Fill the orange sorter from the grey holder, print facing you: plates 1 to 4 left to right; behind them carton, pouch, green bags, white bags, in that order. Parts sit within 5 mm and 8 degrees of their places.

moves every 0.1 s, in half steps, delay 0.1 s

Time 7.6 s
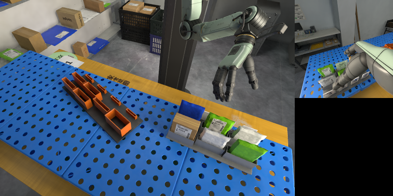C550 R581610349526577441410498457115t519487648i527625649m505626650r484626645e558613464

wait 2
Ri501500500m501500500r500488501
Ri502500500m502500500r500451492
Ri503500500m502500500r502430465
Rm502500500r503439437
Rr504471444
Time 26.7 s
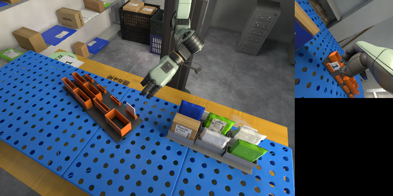C550 R505635371451587506448476418016t519539649i531573650m508574650r487548580e545616476

R626492527494476509500m500501500
R623500519496476508500t500499500
R627512507496478508500m500501500
R617528492497482507500
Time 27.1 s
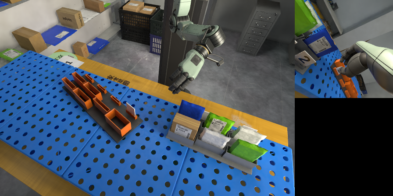C550 R536634375444582490468467411018t519538649i531575650m508575650r487548580e545616488

R596542474501486504500
R565550471502490503500
R537550476503496501500
R514540486
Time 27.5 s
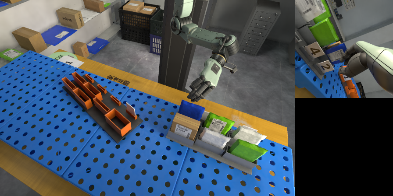C550 R550642370442580486475467409018t519538649i531575650m508575650r487548580e547616483

R504522495
R500510500
R500504500
hold
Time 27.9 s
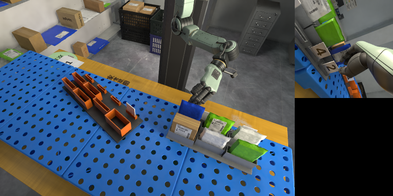C550 R551646369442581487475467409018t519538649i531575650m508575650r487548580e548616481

hold
R499504498
R499512496501500502500
R497524492501498502500
R496536491t500503500i500498500m500498500
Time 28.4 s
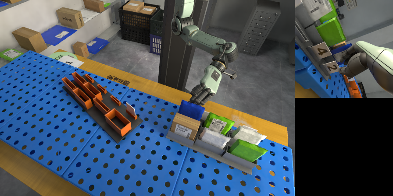C550 R551648368442580487475468409018t519538649i531575650m508575650r487548580e548616481

R497540495t500504499i500498499m500498499
R499536498t501510497i499495498m500495498r500500497
R500526500t500502500i500497500m500497500r500500501
R500514500t500502501i500497501m500496501r500500501
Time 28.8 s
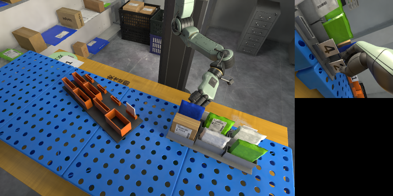C550 R551657367442580487476468408008t520544647i530571649m508572649r487548578e549616481

Rm500497501
Rt500503500i500495500m500495500
Rt500505500i500494500m500495500
Rt500505500i500494500m500495500
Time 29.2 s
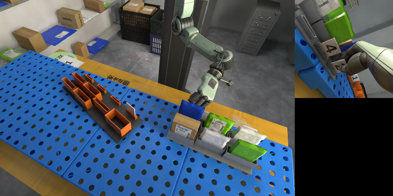C550 R551658367442580487476468408004t520544649i531568650m508567650r487548580e549616481

Rt500501499i500499499m500499499
Rt501511496i499495497m499495497r500500498
Rt502520492i498491496m499492495r500500496
Rt503525489i497489495m499489494
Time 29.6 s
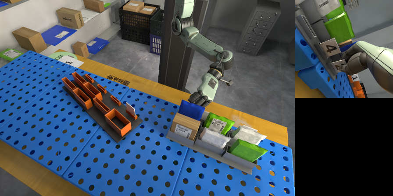C550 R551658367442580487476468408001t520546648i531565650m508566650r487548579e549616481

Rt503524490r500500496
R501496502i497489496r500500497
R501488504r500500497
R503474508i498488496r500500497
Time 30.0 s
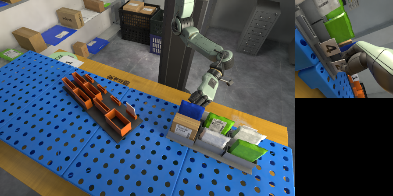C550 R551657367442580487476468408000t519547648i530565650m508565649r487549574e549616481

R503460512m499489495r500501497
R497446517
R483438521r500501497
R454438528500504500500
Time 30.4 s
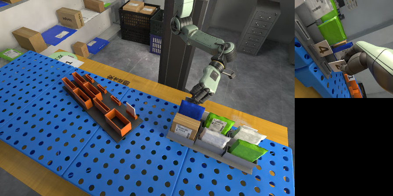C550 R550647370442580486476468408000t519547648i530565650m508564649r487549571e548616483

R422446535502508499500
R397460530503512498500r500501498
R384472524506514498500
R378482519506516498500
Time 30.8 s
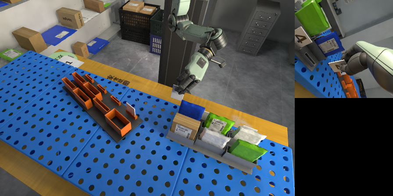C550 R529636378443582493469471410000t519547648i530565650m508564649r487551568e544616492

R376488513506518498500
R377492510508520497500
R379494509508520497500
R376498506508518497500
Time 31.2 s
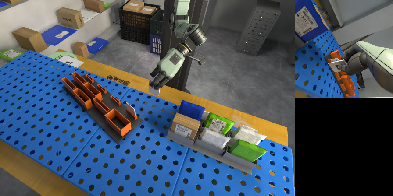C550 R506634382446584504457476413000t519547648i530565650m508564649r487551568e545616491

R374502505508518497500
R374506505508520497500
R378514504508520497500
R390524504506516498500
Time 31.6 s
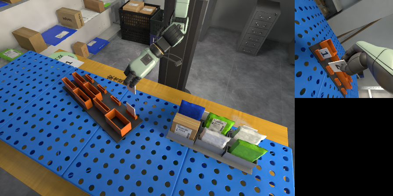C550 R479635384451585517444484419000t519547648i530565650m508564649r487551568e544616482

R406530503506514498500
R436538502503510498500
R464542500502506499500
R486536500
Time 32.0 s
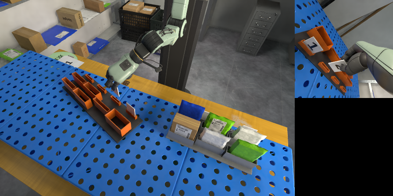C550 R461643386455586524437488424000t519547648i530565650m508564649r487551568e539615474

R497526499
R502516499
R500508500
hold
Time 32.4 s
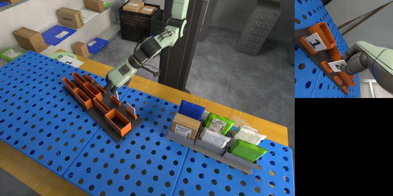C550 R460648386455586525436488424000t519547648i530565650m508564649r487551568e539615474

hold
hold
R502502499498498501500
R503504498497496502500
R504506499495494503500
